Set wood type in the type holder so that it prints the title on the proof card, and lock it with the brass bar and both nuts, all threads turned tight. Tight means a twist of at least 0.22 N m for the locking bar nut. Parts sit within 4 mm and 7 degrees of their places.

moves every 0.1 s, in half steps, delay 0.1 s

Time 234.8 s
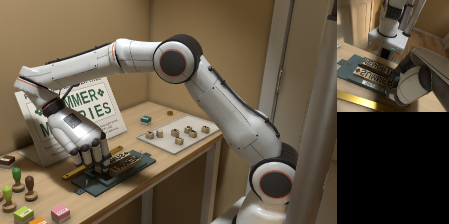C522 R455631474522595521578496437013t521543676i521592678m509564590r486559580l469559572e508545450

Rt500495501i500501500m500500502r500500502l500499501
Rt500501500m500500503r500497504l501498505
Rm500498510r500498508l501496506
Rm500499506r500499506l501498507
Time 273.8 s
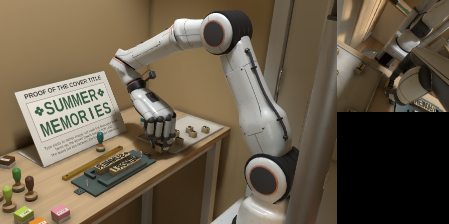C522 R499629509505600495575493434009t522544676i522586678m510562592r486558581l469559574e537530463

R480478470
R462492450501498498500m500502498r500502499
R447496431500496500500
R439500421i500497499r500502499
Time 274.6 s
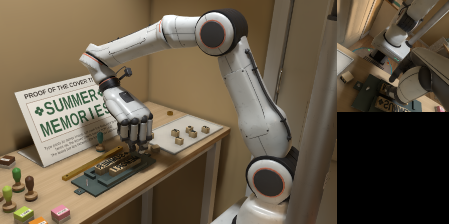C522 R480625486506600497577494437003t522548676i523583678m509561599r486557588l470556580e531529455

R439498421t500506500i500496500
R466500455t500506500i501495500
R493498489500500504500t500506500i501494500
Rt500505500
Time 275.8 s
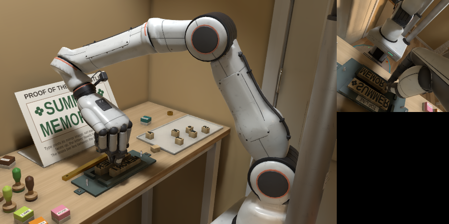C522 R468625472505600499587496450000t521558677i523575679m509561598r486557588l470556579e526531449

R516498528505424499500t500502499i500498499m500501501r500501500l500500501
R518498529507418499500t500502499i500501500m500500504r500500503l500499503
R520498530509416500500m500500505r500500505l500499504
R519498531511416501500i500503501m500500505r500499505l501499504
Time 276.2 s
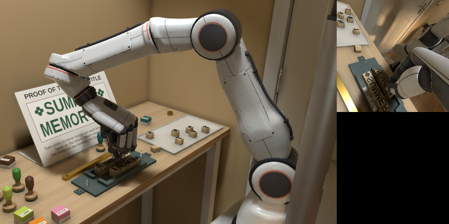C522 R471625478504600504600496499000t521555677i524572678m509562599r486558588l470556580e529528444

R521498532511416501500
R521496532508416502500i500502500m500500502
R521496532507416504500t500505498i500498499m500499500r499500500
R522496533506416506500m500500499r500500498l500501499
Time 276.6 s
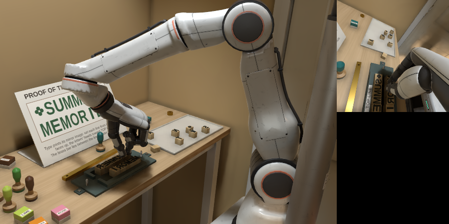C522 R474625485498600509580496559000t521556677i524574679m509562604r486557593l470555584e545521437

R522496533505416507500t501504499i500502500r500500499
R521496535505418507500i500502500
R521496532503422506500t500505499
R519496531502426508500t500504499i500503501m500500501
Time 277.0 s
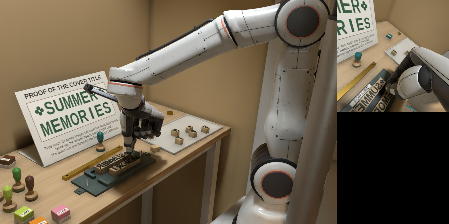C522 R478625493488599507529497596000t521554677i524572678m509562603r486557592l470556583e570518432

R516496528502436508500r500500501l500499501
R514496524502446508500
R511496520501454505500t500505498i500499499m500500499r500501500l501500500
R510496519501462505500m500500498r500501498l501501498
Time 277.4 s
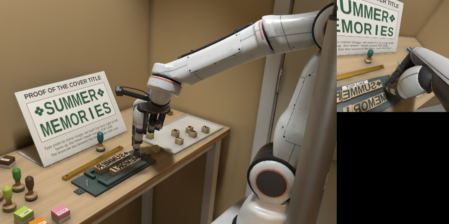C522 R481625498483599498475498597000t521556677i524574679m509562604r486557592l470555584e587520422

R507496516501470505500
R507494516500474504500t501504499i500502500l500500499
R506496513501478503500
R506498513501480503500
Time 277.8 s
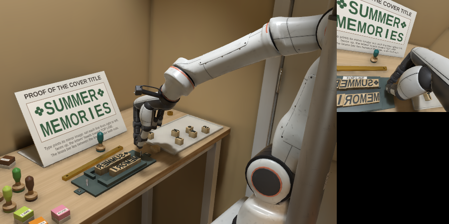C522 R482625501482598493453498588000t521555677i525572678m509562602r486558590l470556582e586520419

R505498512501480503500i500503500
R505498512499480502500t500504498r500500501
R505498512499478502500m500500501
R505498512499476502500
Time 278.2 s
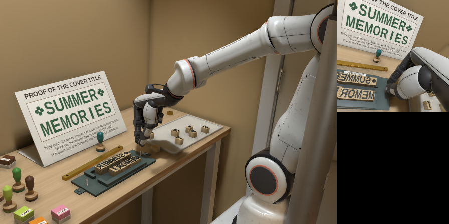C522 R483625503483598490440498580000t521554677i525572678m509562602r486558591l470556582e582520419

R506500513499476502500t500505498i500502500m500500499r499500499
R505500515498472503500i500502500m500500497r499500497l500500498
R504500516498466503500i500502500m500500496r500501496l500501497
R506498517499462502500m500500497
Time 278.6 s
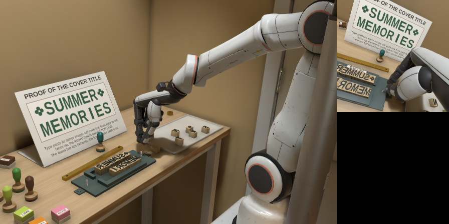C522 R484625506484598485425497566000t521554676i525571678m509562600r486558589l470556581e576518423

R509498521497454501500m500500498r500501498
R508500526496444502500i500503500m500500498l501500499
R509502528495438501500i500503500
R510502531494428499500i500503500r500500499
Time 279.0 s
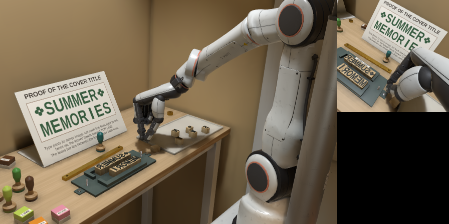C522 R486624510489597479406497533000t521554676i525571678m509562597r486558587l470557579e566518439

R511502534494420499500i500503500
R512502535492416498500t500504498i500503500
R513506530491420495500i500504500
R510514527494430494500i500504500
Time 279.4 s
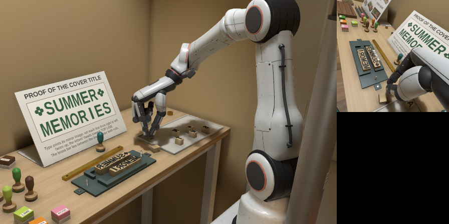C522 R489624517505596474404497473000t521554676i525571678m509562597r486558586l470557578e554525464

R508522518494448494500i500504500
R506528510496468495500
R502530504498486496500
R503526499t500504499
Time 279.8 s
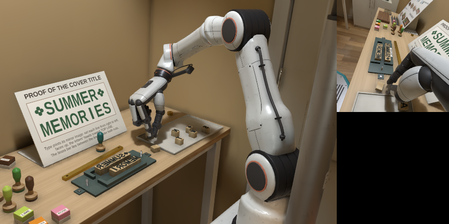C522 R491628521515596474417498444000t521554675i526571678m509562597r486558586l470557578e549531474

R503524499
R503520499
R503516499
R503508495500498500500
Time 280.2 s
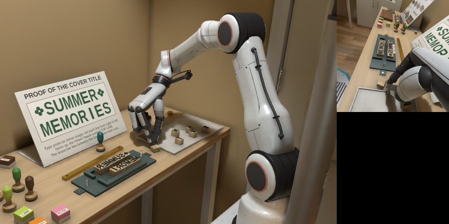C522 R491634521516595474418498443000t521554676i526571678m509562597r486558586l470557578e547533477

R505506491498498499500t500506498i500502499
R509508484497500498500t500509497i500499498m500501498r500501498l500501498
R512508479495500497500m500500496r500501496l500501497
R515502478495500497500t500502499i500501500m500500496l500501497
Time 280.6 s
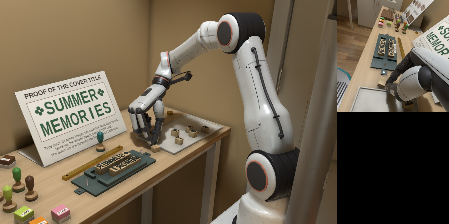C522 R492635520517595473418498442000t521557675i525574678m509562596r486558586l470557578e547533477

R515498478496500495500t500499500i500501501m500500498r499501498
R516498477496500495500t500488501i499508501m500500512r500498511l501497509
R513500477495500497500t501494500i500501499m500500511r500498509l501498508
R513500477495500497500t501501499i500496498m500500503r500500503l501499503
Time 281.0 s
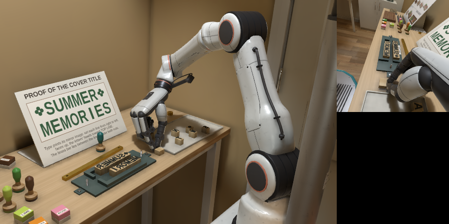C522 R495635514520593469418499442000t520552675i525579678m509562600r486557589l470556580e548531475

R511500481495500497500t501507499i500492498r500500496l501501496
R508498486r500500496
R505498491497500498500t501504500i500497499m500500496r500501496l501501497
R501498498i500497499m500500496r500501496l500501497
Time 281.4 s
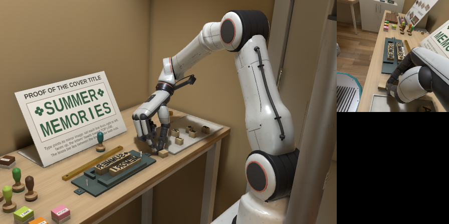C522 R497636511522592467418498442000t521555674i525573677m509562599r486557587l470556578e548531474

R498496503497500498500
R498486503493500496500t500497500i499503500m500500501r500499501l501499501
R499482502490500494500t500489501i498514501m500500503r499501505l501497504
R499488502t500484502i497520501m500497507r499499506l500498508
